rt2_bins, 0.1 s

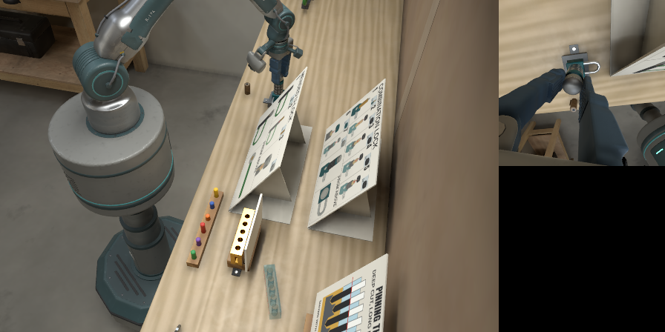R 596 -92 126, 0 0 -100, -97 -23 0, 29. Base. Camera -266 -1049 1200, 39 51 -77, 78 -62 -1

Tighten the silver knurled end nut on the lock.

0 128 130 128 129 128 87 207 128 128 128
